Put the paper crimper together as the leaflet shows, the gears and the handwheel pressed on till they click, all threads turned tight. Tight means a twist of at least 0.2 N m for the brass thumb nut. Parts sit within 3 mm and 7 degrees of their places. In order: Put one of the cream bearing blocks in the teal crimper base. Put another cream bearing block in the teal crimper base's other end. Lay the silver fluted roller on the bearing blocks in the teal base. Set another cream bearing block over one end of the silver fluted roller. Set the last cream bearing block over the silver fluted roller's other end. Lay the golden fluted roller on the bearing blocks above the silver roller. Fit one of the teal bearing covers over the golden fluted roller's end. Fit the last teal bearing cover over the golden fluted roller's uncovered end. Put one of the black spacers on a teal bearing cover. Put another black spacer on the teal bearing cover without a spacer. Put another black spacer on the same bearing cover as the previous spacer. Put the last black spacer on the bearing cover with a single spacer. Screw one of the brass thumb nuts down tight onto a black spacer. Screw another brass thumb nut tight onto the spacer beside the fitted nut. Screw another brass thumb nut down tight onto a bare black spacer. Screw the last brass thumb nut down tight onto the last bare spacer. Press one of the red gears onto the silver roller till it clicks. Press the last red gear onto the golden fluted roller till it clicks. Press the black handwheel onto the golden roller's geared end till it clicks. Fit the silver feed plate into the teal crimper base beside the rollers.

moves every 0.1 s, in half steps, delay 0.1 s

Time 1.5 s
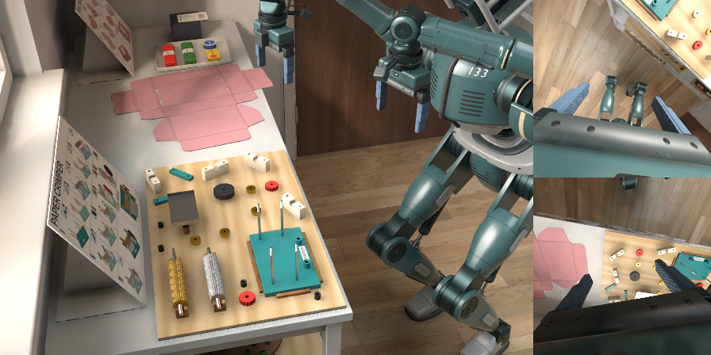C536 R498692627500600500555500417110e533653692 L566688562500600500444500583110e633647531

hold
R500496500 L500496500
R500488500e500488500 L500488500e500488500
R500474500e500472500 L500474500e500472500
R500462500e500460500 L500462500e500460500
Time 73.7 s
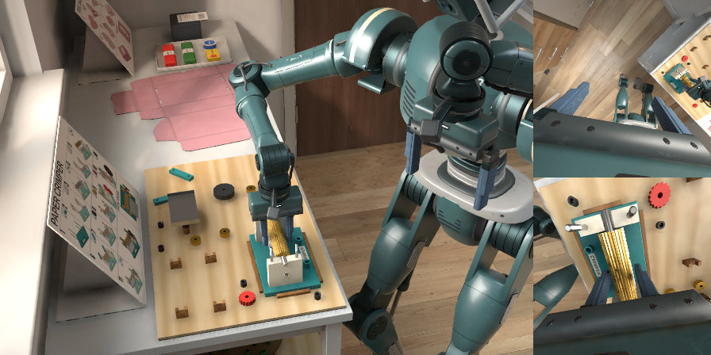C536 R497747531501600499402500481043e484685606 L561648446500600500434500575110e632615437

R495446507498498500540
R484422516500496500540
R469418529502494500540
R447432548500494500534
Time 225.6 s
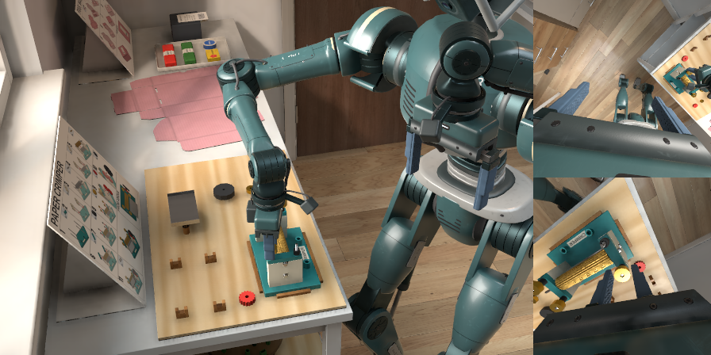C536 R494736511499600501499501400032e478673583 L561648446500600500434500575110e632615437

R500500498500386500500
R500500500500388500500
R500500500500388500500
R502500500500388500500
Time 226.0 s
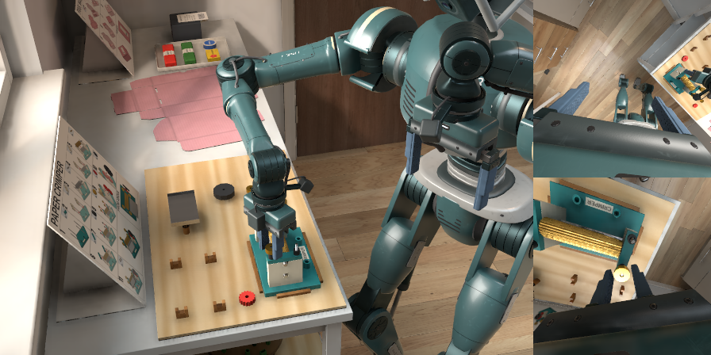C536 R494736511499600500573500431032e478671583 L561648446500600500434500575110e632615437

R500500500502394500500
R500500500500432500500
R500500498500474500500
hold
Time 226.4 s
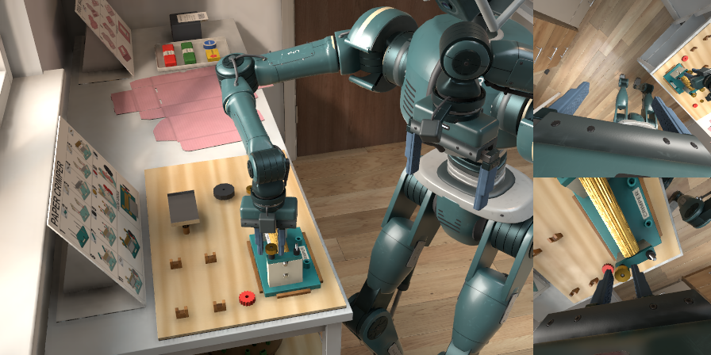C536 R494736510500600500600500493032e478669583 L561648446500600500434500575110e632615437

hold
R500498500500500500481
hold
hold
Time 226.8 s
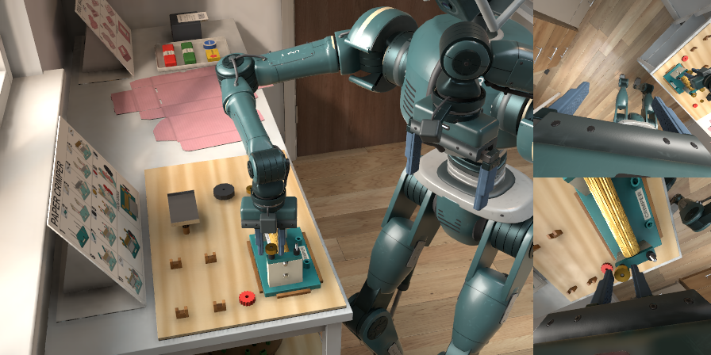C536 R494736510500600500600500495031e478669583 L561648446500600500434500575110e632615437

hold
R500500500500508500500
R500500500500546500500
R498500500500588500500
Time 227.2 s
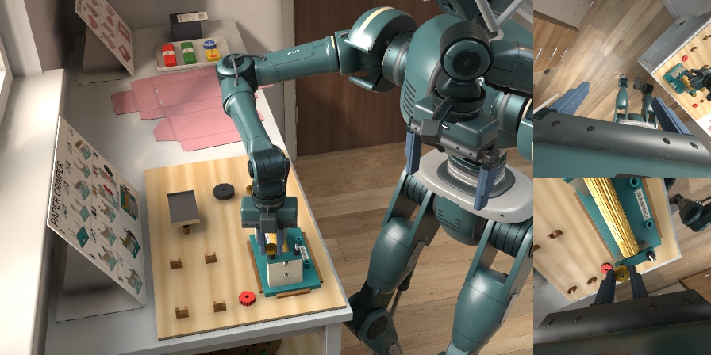C536 R494736510500600500600500494024e478670583 L561648446500600500434500575110e632615437

R498500502500608500500e500502500
R498500502500612500500
R500500502500614500500
R500500502500612500500
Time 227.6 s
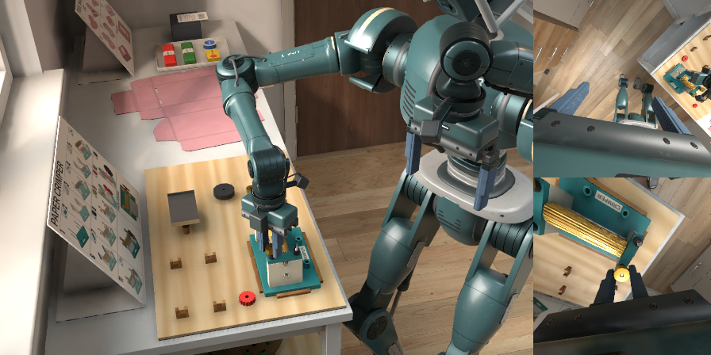C536 R494736511499600500571500430024e478670583 L561648446500600500434500575110e632615437

R500500502500614500500
R500500502500612500500
R500500502500612500500
R500500502500612500500
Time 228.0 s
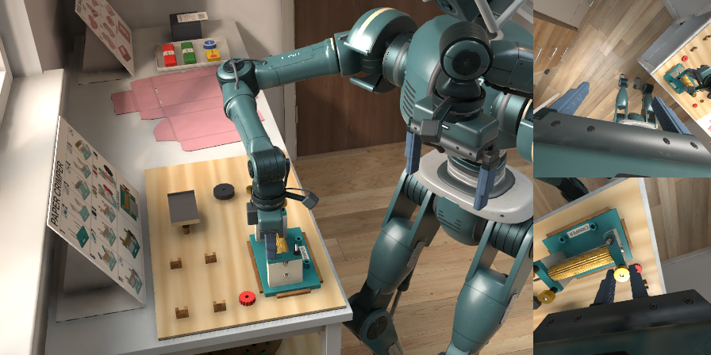C536 R494736511499600500497500400024e478673584 L561648446500600500434500575110e632615437

R500500502500614500500
R500500500500612500500
R500500500500614500500
R500500500500612500500e502506500
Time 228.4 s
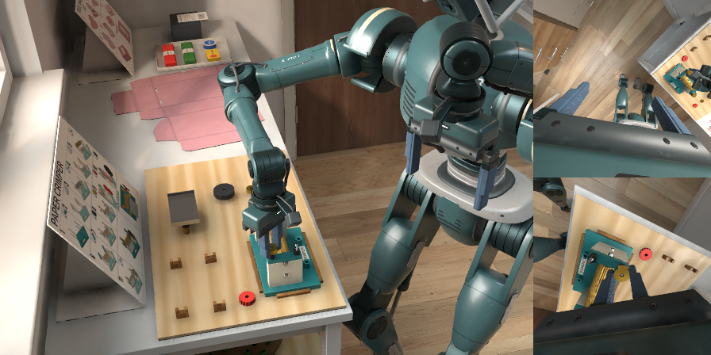C536 R494736511499600501425500434024e479676584 L561648446500600500434500575110e632615437

R500500500500614500500
R500500500500614500500
R500500500500612500500
R500500500500612500500
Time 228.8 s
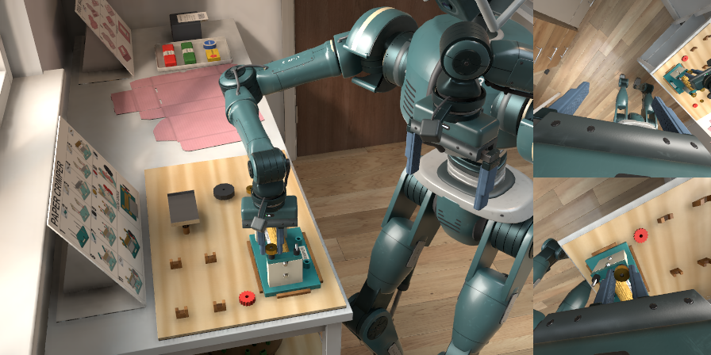C536 R494736511500600501400500500024e479678584 L561648446500600500434500575110e632615437

R500500500500614500500
R500500498500614500500
R500500498500614500500
R500500498500614500500
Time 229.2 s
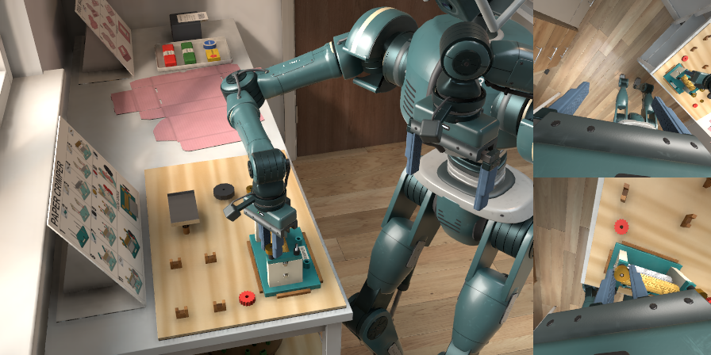C536 R494736511500600501439499579024e480681584 L561648446500600500434500575110e632615437

R498500498500612500500
R498500498500612500500e502508502
R498500500500614500500
R498500500500612500500
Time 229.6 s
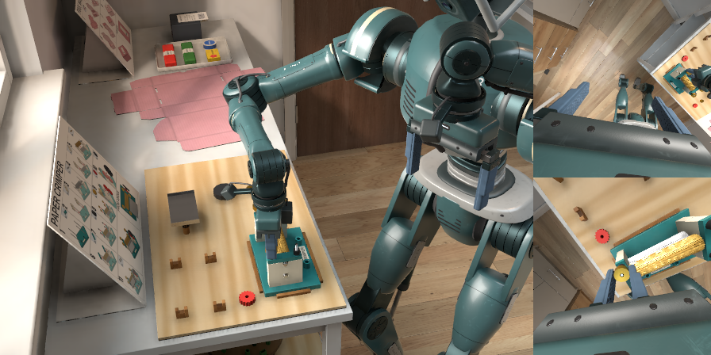C536 R494736511501600500518500598024e481684584 L561648446500600500434500575110e632615437

R498500500500612500500
R498500500500606500500
R498500500500568500500
hold
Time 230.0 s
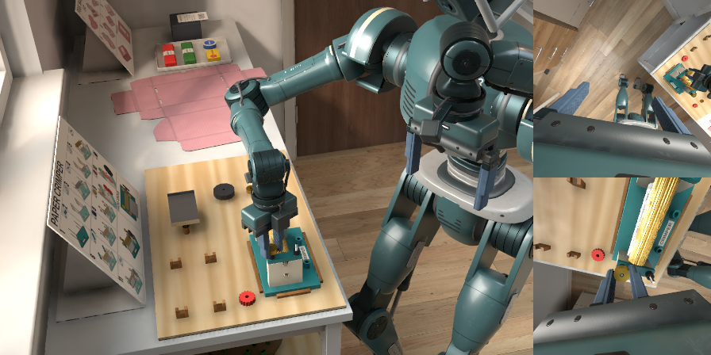C536 R494736510500600500577500563024e482687585 L561648446500600500434500575110e632615437

hold
R498500502500500500500
R498500502500500500510
R498500500500500500508
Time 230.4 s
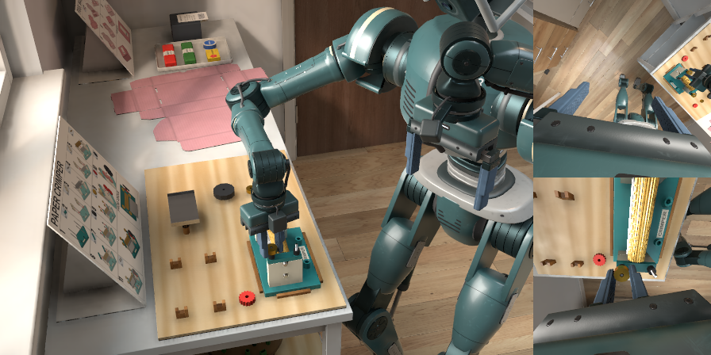C536 R494736510500600500589500546024e483688585 L561648446500600500434500575110e632615437

hold
hold
R502500500500492500500
R502500500500454500500
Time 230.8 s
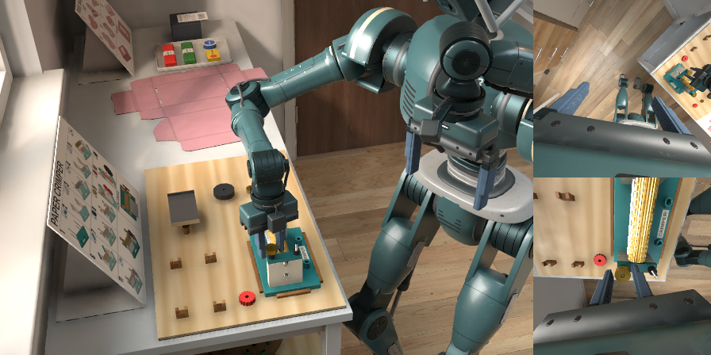C536 R494736510500600500589500546032e483688585 L561648446500600500434500575110e632615437

R502500502500412500500
R500500502500390500500
R500500502500386500500
R500500500500388500500
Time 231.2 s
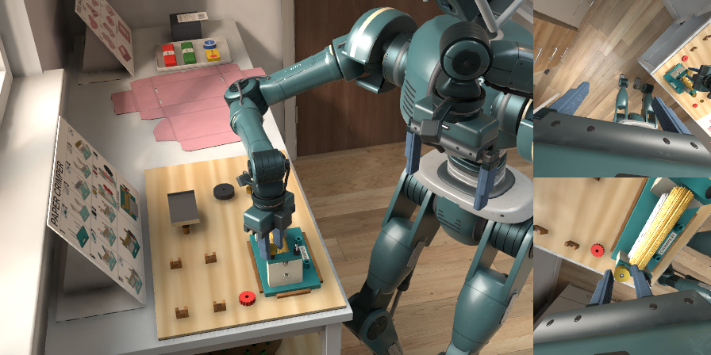C536 R494736511501600500554500584032e482685585 L561648446500600500434500575110e632615437

R500500500500388500500
R500500502500388500500
R500500502500388500500
R500500502500388500500
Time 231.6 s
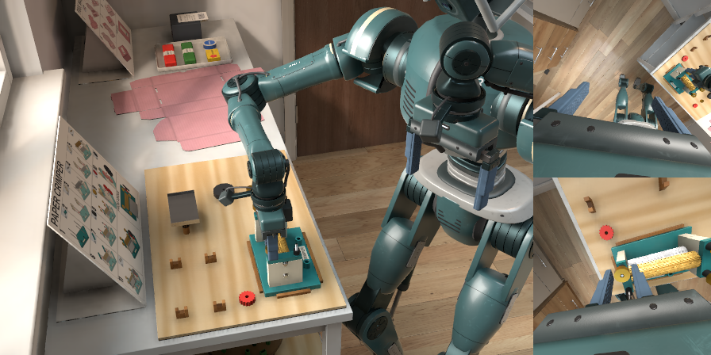C536 R494736511501600501475499597032e481682584 L561648446500600500434500575110e632615437

R500498500500386500500e494478499
R500500500500388500500
R498500500500388500500
R498500500500388500500
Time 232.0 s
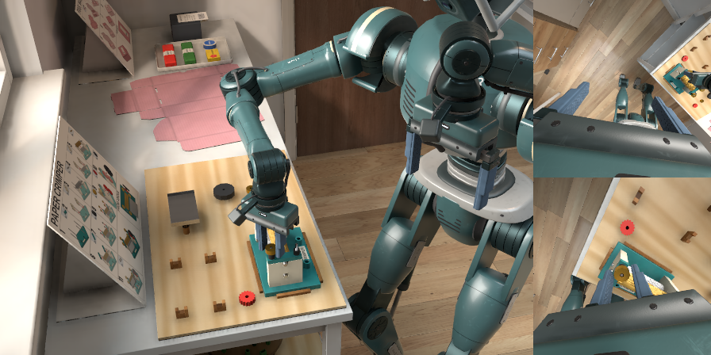C536 R494736511500600501412499548032e480679584 L561648446500600500434500575110e632615437

R498500500500386498500
R500500500500388498500
R498500500500388500500
R498500500500386500500
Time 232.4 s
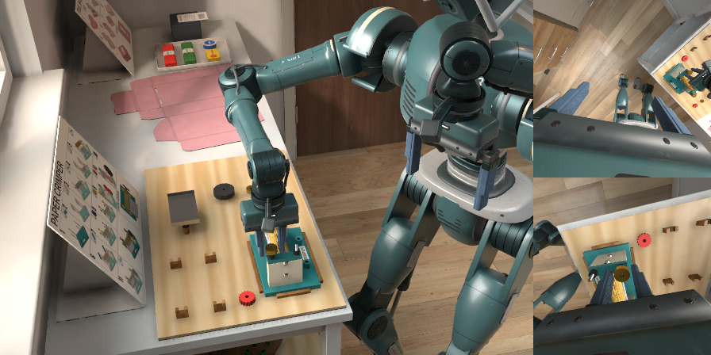C536 R494736511500600501405500468032e479676584 L561648446500600500434500575110e632615437

R500500500500386500500
R500498498500388500500
R500500498500386500500
R500500498500386500500
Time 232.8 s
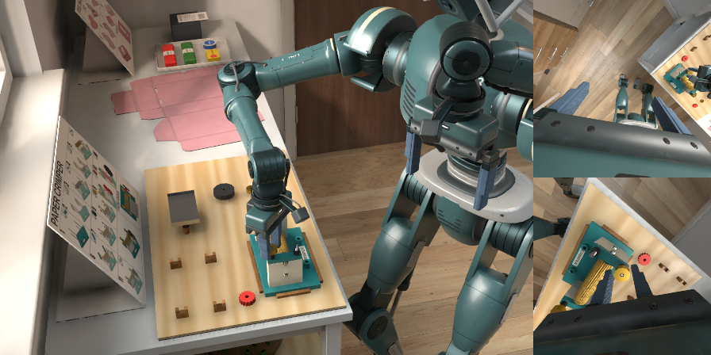C536 R494736511499600501459500409032e479674584 L561648446500600500434500575110e632615437

R500500498500386500500
R500500500500388500500
R500500500500388500500e496482500
R500500500500388500500
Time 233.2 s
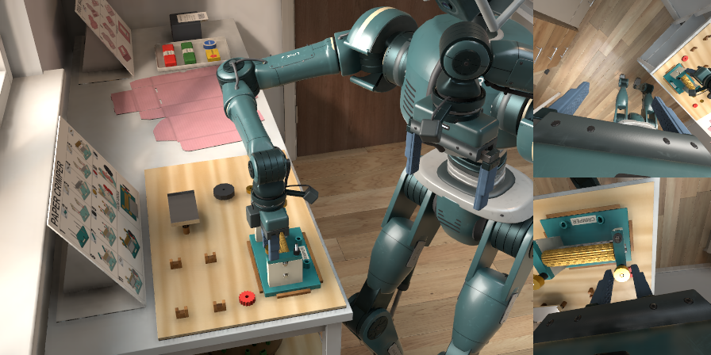C536 R494736511499600500539501408032e478672583 L561648446500600500434500575110e632615437

R500500498500386500500
R502500500500386500500
R502500500500394500500
R500500500500432500500
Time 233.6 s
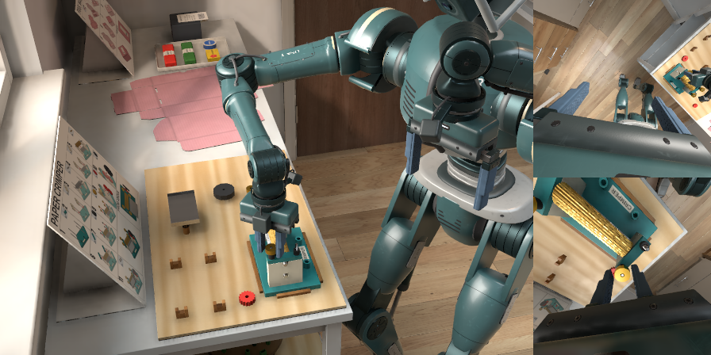C536 R494736511499600499590501457032e478669583 L561648446500600500434500575110e632615437

hold
R500500500
hold
hold
hold
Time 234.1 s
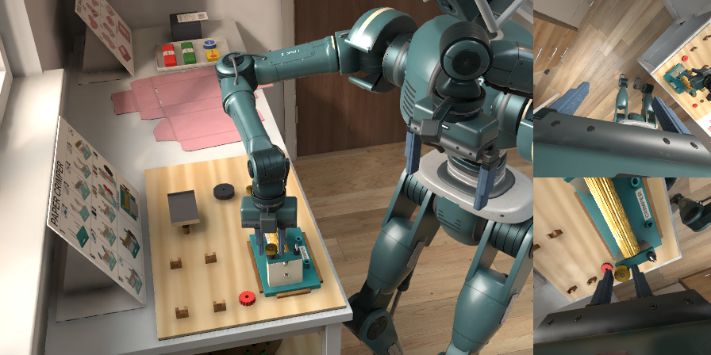C536 R494736511500600499600500495032e478669583 L561648446500600500434500575110e632615437

R500500500500500500481
hold
hold
hold
R500500500502524500500
